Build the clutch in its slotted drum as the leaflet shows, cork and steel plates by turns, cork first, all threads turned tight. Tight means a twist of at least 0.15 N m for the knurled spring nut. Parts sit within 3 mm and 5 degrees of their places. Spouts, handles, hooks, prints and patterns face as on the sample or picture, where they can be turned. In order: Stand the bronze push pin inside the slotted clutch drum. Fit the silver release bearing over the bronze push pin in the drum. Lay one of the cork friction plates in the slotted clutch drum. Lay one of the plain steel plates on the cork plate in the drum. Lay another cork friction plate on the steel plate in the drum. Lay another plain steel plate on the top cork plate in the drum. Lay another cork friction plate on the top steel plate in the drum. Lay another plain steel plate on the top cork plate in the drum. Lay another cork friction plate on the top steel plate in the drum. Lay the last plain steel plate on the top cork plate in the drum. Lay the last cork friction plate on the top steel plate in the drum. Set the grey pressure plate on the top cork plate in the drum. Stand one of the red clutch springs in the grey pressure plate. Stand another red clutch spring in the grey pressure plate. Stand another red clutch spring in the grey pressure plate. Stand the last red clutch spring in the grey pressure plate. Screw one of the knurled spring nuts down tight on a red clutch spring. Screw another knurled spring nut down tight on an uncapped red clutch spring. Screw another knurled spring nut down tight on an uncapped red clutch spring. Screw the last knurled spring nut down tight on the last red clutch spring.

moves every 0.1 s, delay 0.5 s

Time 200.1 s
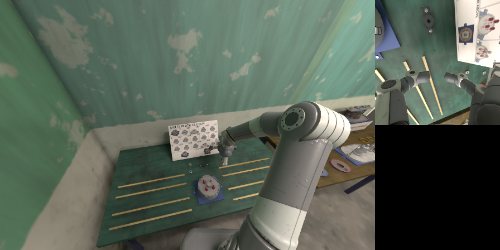C539 R560687397505597525508474596030t500472658i530624657m500525660r470623659e572549312

R520506532506517505500r500501499
R521506533507518505500
R521506533507518505500e504519514
R520506533507517505500
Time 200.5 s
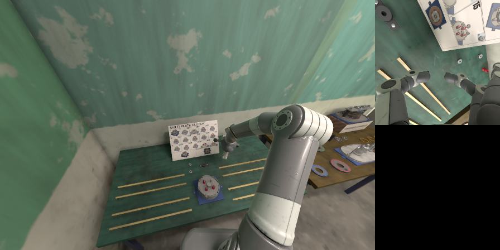C539 R569690412507595531535468588030t500472658i530624657m500525660r470623659e573555319

R521506532507517506500
R521506533507517506500
R521506533507517506500
R520506533507516507500
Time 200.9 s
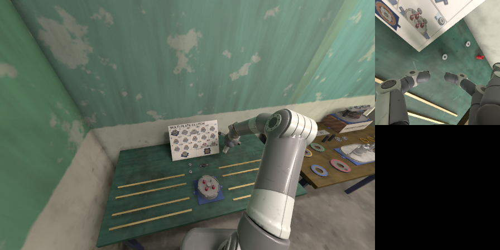C539 R578693427509592537560465572030t500472658i530624657m500525660r470625657e574563326

R520506533507516507500
R521506533507517507500
R521506533508517507500
R521506533508516507500
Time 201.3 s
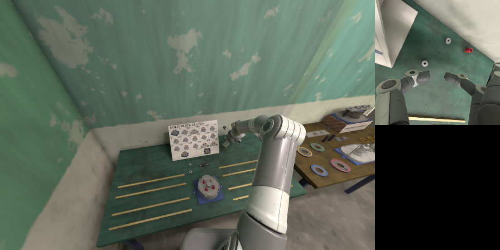C539 R588695442511590543580467550030t500472658i530624657m500525660r470625657e576573332

R520505532507515508500
R519505530507514508500
R516505526507513506500
R513504522506511505500
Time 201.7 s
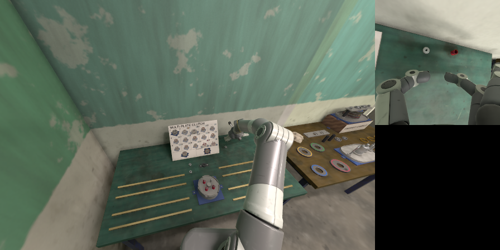C539 R597698456513587548593473524030t500472658i530624657m500525660r470625657e578585339

R509503517504507504500
R506502511503504502500
R503501505502502501500
R501499501501501500500
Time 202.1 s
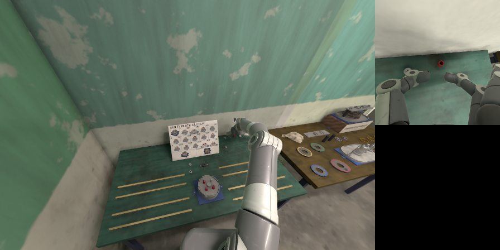C539 R605701470514584553599484500030t500472658i530624657m500525660r470625657e578601344

hold
hold
hold
hold
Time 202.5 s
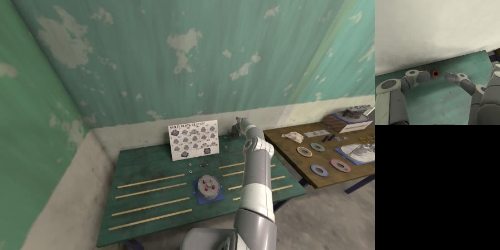C539 R609702476515582556599489490030t500472658i530624657m500525660r470625657e576613347

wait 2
R501509502
R501518504
R500522504
R500518503
R500512501
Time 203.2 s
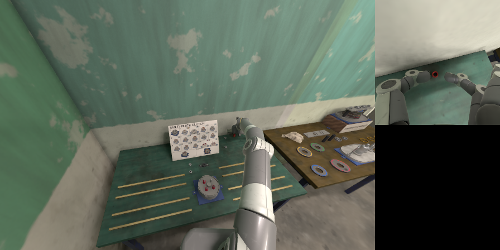C539 R609702476515581556599489489030t500472658i530624657m500525660r470625657e576613347

R500508500
hold
hold
R500500500
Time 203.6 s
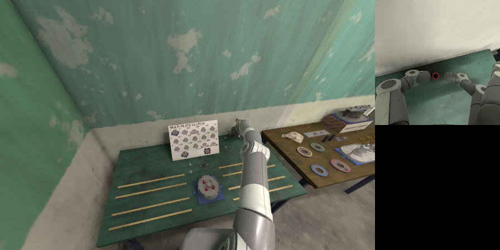C539 R610708477515582556599489489030t500472658i530624657m500525660r470625657e575621348

hold
Rt500504500m500496500
Rt500505500m500495500
Rt500505500
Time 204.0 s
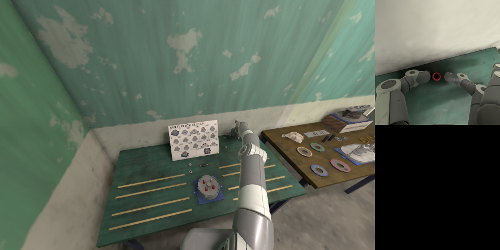C539 R609712478515581556599489489030t500472658i530624657m500525660r470625657e574625348

Rt500504500m500495500
Rt500503500m500495500
Rt500503500m500495500
Rt500503499m500495500
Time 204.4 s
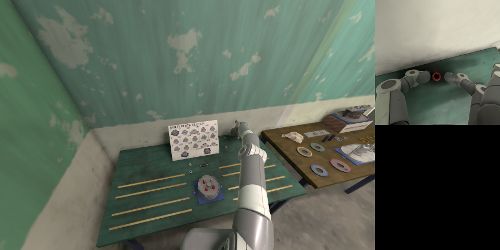C539 R610712478515581556599489489029t500473658i530624657m500525660r470625657e574625348

Rt500500499m500499500
Rt500500499i500499501m500498499r500498501
Rt500502498i500495505m500495497r500495504
Rt500504498i500493506m500493496r500493506
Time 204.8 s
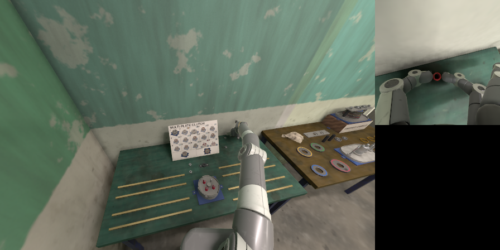C539 R610712478515581556599489489018t500478658i530624657m500519660r470625657e574625348

Ri500493506r500492506
R500499500t500505498i500490507m500493497r500492506
R500495500i500493505r500492506
R499489498i500495504r500492505
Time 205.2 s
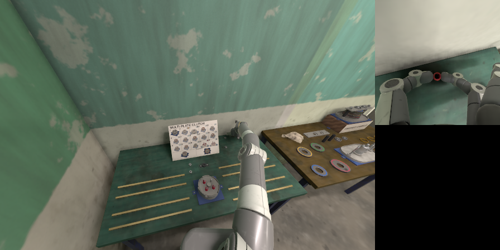C539 R610712478515581556599489489015t500478658i530624657m500516660r470624657e574625348

R497482493498497499500r500492505
R494476488496493498500i500501499r500492505
R488480479493488496500r500492505e511459490
R483487470490484495500i500499501r500492505e513460488
